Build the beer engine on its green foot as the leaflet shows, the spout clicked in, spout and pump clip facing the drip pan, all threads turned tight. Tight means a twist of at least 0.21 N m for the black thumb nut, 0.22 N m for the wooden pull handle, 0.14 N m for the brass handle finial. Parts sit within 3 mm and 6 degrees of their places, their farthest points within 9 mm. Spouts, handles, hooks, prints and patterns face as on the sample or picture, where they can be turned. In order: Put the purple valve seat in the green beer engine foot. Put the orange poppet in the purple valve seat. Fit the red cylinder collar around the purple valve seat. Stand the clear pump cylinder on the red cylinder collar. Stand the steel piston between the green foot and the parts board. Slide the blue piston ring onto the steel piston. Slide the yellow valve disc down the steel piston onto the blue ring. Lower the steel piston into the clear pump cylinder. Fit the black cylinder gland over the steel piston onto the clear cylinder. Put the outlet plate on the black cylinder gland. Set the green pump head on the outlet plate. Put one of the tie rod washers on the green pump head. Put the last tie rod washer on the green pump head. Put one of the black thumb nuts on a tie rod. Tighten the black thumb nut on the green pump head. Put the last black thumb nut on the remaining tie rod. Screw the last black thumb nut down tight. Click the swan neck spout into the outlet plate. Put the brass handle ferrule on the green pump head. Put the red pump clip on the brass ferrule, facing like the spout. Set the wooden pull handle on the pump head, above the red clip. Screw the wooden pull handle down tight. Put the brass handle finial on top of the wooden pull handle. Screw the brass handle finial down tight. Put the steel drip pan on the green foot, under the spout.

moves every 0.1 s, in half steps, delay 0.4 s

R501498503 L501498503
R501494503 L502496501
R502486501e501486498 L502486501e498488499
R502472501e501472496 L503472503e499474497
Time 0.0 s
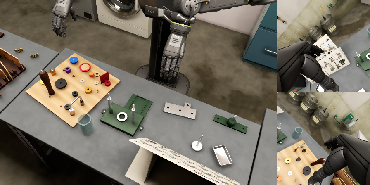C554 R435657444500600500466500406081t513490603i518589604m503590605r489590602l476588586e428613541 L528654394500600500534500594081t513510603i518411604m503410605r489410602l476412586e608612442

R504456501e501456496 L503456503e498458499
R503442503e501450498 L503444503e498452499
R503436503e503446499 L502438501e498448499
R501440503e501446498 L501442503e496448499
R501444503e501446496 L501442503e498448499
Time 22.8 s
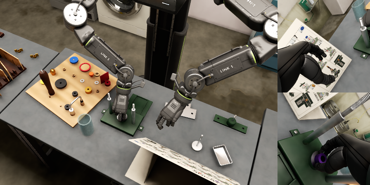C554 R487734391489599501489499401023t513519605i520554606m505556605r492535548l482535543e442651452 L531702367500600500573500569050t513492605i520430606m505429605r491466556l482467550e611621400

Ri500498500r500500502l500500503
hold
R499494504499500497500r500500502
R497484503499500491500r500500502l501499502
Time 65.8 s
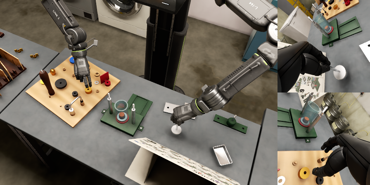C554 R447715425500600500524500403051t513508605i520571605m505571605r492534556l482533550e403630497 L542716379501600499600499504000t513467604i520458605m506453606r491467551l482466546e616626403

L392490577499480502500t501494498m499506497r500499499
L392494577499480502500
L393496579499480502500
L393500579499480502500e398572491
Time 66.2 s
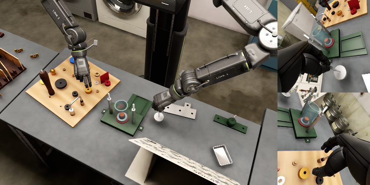C554 R447715425500600500524500403051t513508605i520571605m505571605r492534556l482533550e403630497 L525714391501600501599499513000t513466604i520458605m506453606r492466550l482465545e611631400

L395506580499482502500t500493498i499503500m500503499e388568496
L395514580499482502500e381568506
L399520579497482501500e381568517
L407526573499484502500e386562527
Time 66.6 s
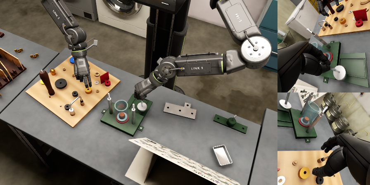C554 R447715425500600500524500403051t513508605i520571605m505571605r492534556l482533550e403630497 L504714406501600500597499526000t513466604i520458605m505454605r492465549l482465545e594646397

L430532555499488502500t500493498i499503499m500505498
L457538535
L482534517
L496524507500498500500
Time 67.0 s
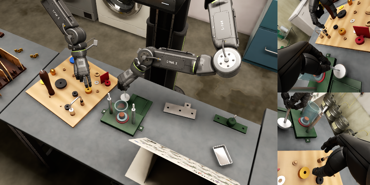C554 R447715425500600500524500403051t513508605i520571605m505571605r492534556l482533550e403630497 L486717419500600500593500536000t514465604i520459605m505453606r492465549l482465545e573658399

L501512503
hold
hold
Lt501493498m500504498
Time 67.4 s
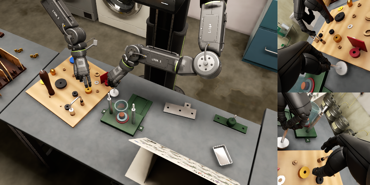C554 R447715425500600500524500403051t513508605i520571605m505571605r492534556l482533550e403630497 L478723425500600500592500540000t514465605i519460605m505453606r492465549l482465545e566663402

Li499503499
hold
L504504499t501495498i500501499m500502499
Lt501504500i501493501m500496500r500500502l501501502
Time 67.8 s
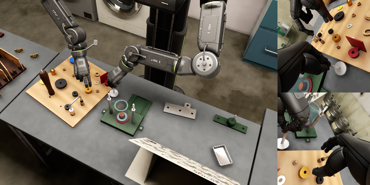C554 R447715425500600500524500403051t513508605i520571605m505571605r492534556l482533550e403630497 L477723426500600500591500541000t512465604i520459605m505455605r492465549l482465545e566664403

Lt501512500i501486501m500490500r500500503l500501502
Lt501515501i501484502m500487501r500501503l501502505
Li501485499r500500502
Lt500506500i500488498r500500502l500501502
Li499491498l500500501
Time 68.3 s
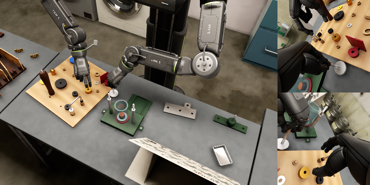C554 R447715425500600500524500403051t513508605i520571605m505571605r492534556l482533550e403630497 L477724426500600500591500541000t512465604i520458605m505453605r492465550l482466546e566664403

L502498501i499492498r500500502
R497502510501498498500t500496500i500504500m500504500 L502488501m501502499
R487506527501492496500 L504470499i499495501m501503499
R483508532502488494500e495496530 L504464499r500501501
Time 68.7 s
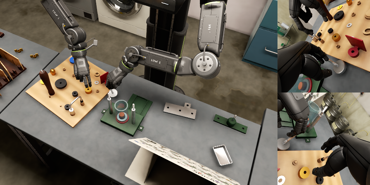C554 R447715425500600500524500403051t513508605i520571605m505571605r492534556l482533550e403630497 L478724425500600500591500541024t513478604i521443604m505440606r492465553l482467550e566664403

Re495510534 L504472501m502503499
R496502511m500501500e499530535 Li499501501
Re503544537 Li499503501
R501498503e506550540
